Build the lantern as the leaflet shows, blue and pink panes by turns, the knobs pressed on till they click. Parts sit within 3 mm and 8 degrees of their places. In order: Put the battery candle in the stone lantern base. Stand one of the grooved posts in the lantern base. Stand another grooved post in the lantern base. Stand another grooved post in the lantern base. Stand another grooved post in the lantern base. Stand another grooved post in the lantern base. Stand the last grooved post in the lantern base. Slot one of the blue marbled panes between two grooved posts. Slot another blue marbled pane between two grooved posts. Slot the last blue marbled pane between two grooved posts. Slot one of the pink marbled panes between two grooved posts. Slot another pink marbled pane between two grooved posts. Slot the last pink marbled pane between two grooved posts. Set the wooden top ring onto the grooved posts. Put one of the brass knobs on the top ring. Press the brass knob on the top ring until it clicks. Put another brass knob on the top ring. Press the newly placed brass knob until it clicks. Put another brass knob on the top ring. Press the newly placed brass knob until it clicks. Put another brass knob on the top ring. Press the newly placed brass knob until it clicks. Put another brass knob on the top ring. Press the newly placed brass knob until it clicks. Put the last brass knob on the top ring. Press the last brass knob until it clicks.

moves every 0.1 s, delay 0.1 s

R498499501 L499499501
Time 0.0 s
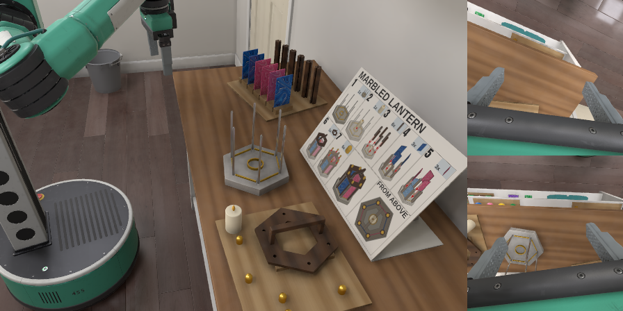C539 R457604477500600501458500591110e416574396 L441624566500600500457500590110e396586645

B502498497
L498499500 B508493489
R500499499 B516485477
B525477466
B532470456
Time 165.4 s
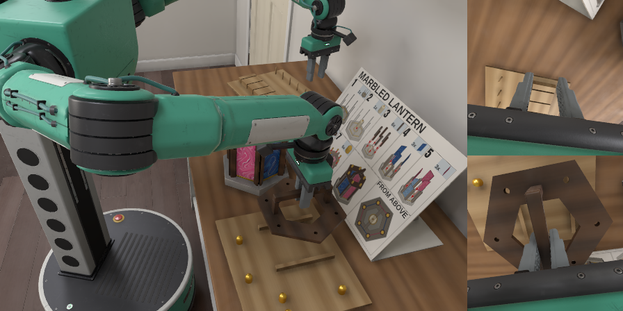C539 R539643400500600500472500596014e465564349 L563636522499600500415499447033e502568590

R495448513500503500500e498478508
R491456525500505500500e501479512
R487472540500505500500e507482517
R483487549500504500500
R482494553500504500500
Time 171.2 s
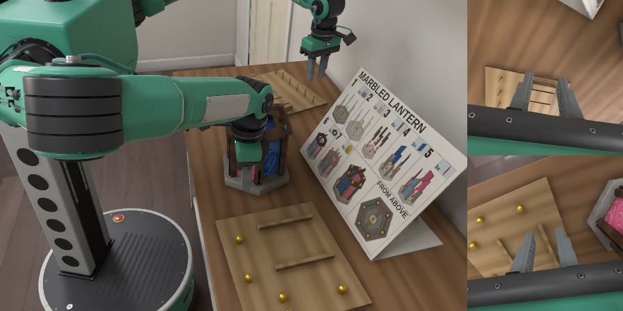C539 R509650411500600500492500600029e456559343 L563636522499600500415499447033e502568590

R494542470500500500500e491536481
R495535475e491533484
R496525483e493528488
R497514490e497515495
R498505496e500505499
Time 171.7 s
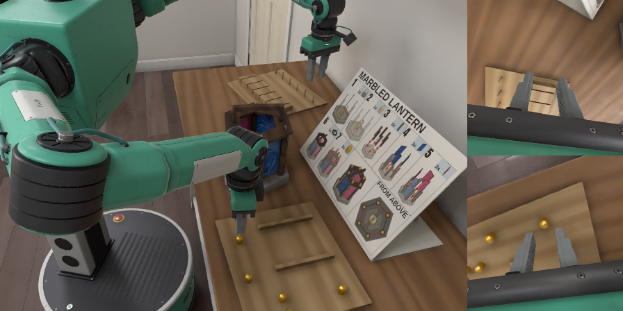C539 R507666400499600500492500600029e452573335 L563636522499600500415499447033e502568590

R499500500
hold
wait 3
R499499501
hold
hold
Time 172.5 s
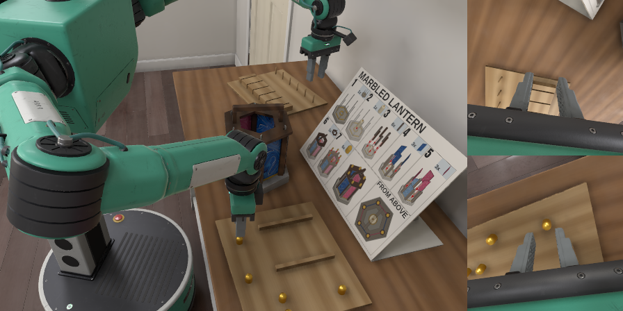C539 R507667399499600500492500600029e451574335 L563636522499600500415499447033e502567590

hold
R500506501
R501514502
R500522502
R499524501
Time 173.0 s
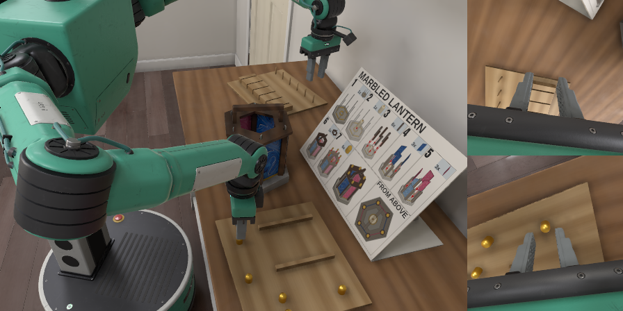C539 R507673400499600500492500600029e453577336 L563636522499600500415499447033e502567590

R499519500
R499512500
R499506500
hold
hold
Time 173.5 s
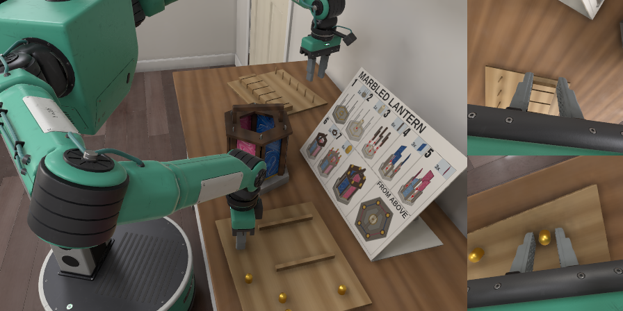C539 R507679400499600500492500600029e455580336 L563636522499600500415499447033e502567590

R499499500500499500471
hold
R499499500500500500500
hold
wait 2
R499490500
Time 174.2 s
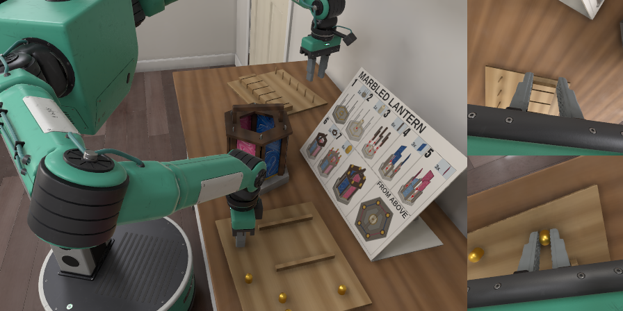C539 R507679400499600500492500600015e455580336 L563636522499600500415499447033e502567590

R500479500
R500465501e494481499
R499455501
R499448502
R500446503
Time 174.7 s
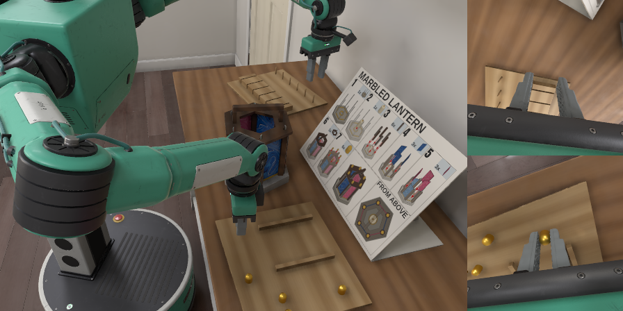C539 R507663400500600500492500600015e450572335 L563636522499600500415499448033e502568590

R502447509e498477505
R504449517e505476510
R506453527e514476517
R508459534e520478522
R510465540e526480528
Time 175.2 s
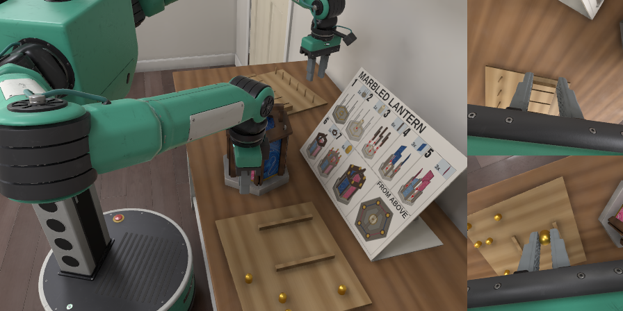C539 R509637409499600500492500600015e453559340 L563636522499600500415499447033e502568590

R511471545500500500500e529482532
R511479549e532486536
R512487551e533490538
R511496549e532495538
R510503545e529499536
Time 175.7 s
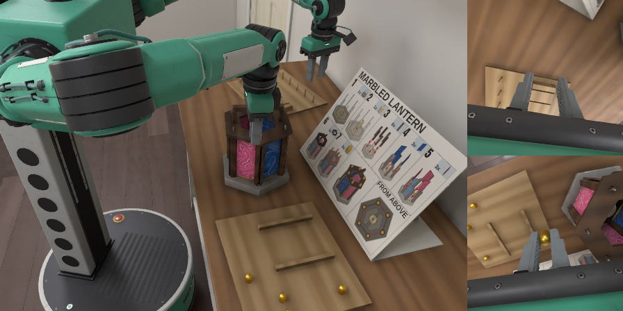C539 R515626431499600499492500600015e465552355 L563636522499600500415499447033e502568590

R507506534e522502528
R505505522
R502502510
hold
hold
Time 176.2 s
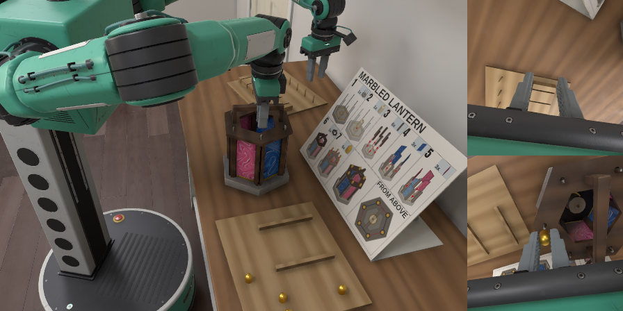C539 R519628447499600500492500600015e475552368 L563636522499600500415499448033e502567590

hold
hold
hold
R498500499
hold
hold
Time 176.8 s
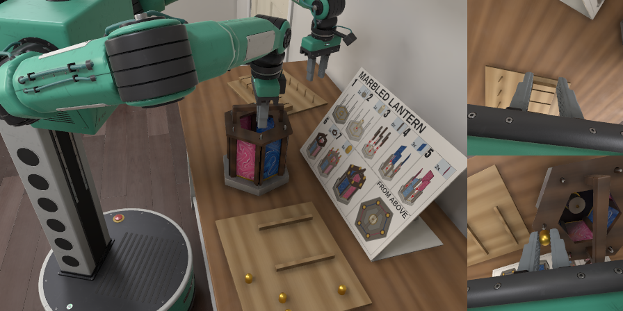C539 R519628447499600500491500600015e475552368 L563636522499600500415499447033e502567590

R499499499
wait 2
R499505499
R500511499
R500514498
R501512498
R500510499
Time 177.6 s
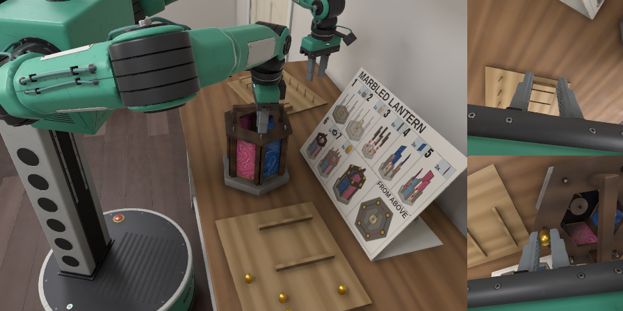C539 R519633447499600500492500600015e476555367 L563636522499600500415499447033e502567590

R499508500
R498507500
R499506500500500500510
R499504499500500500506
hold
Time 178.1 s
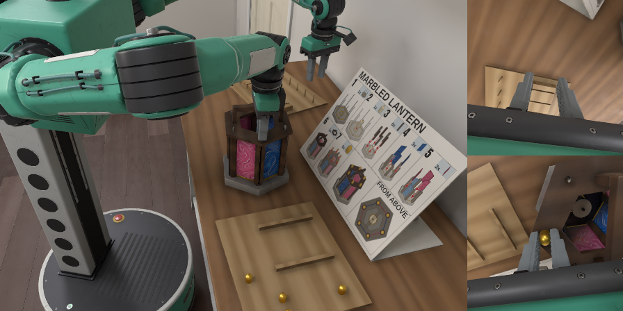C539 R520637447499600500491500600025e477557368 L563636522499600500415499447033e502567590

hold
hold
hold
hold
hold
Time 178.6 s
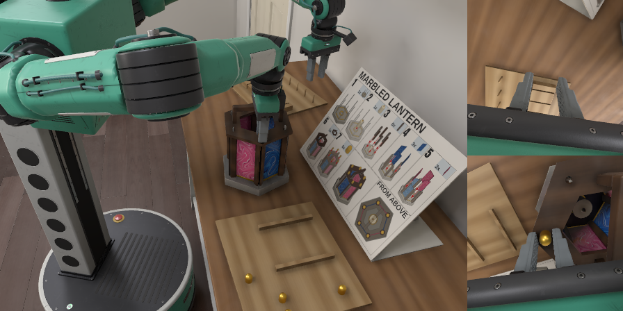C539 R520637447499600500491500600021e477557367 L563636522499600500415499447033e502567590

R499498500
R499493500
R499489500
R499487499
R499488499e498494502
R499492500
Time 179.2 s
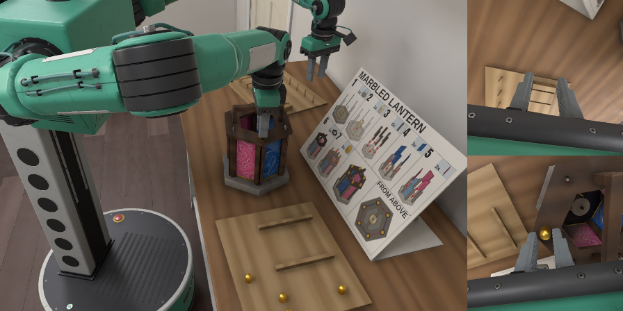C539 R520633447499600500492500600021e476555367 L563636522499600500415499447033e502567590

hold
hold
R498499499500500500487
hold
hold
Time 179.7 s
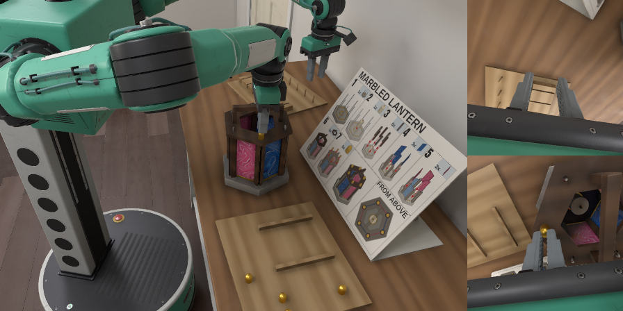C539 R519632447499600500491500600006e476554368 L563636522499600500415499447033e502568590

hold
R499500500
R499504500
R499508499
R499510499
R499512499
